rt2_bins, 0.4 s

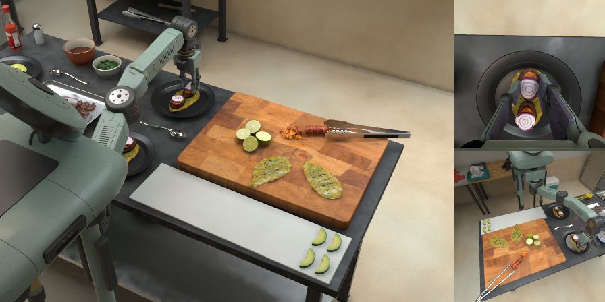R 938 116 49, 12 2 -99, 3 -100 -1, 32. Base. Camera -512 -810 1228, 67 36 -66, 48 -88 1

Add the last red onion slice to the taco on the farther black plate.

0 128 128 128 128 128 128 154 128 128 128
